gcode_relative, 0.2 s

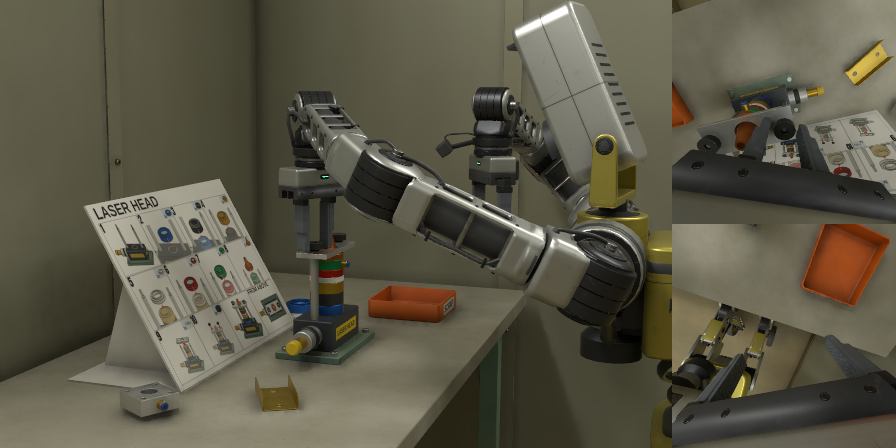R 260 -200 193, 0 0 -100, 52 -86 0, 110. L 492 64 188, 0 0 -100, 47 88 0, 36. Base. Camera -50 1498 441, 33 -93 -14, -94 -33 0

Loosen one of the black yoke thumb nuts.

T2 G91 G1 X0.0 Y0.0 Z0.6 A0.0 B0.0 C-0.3 S36.5
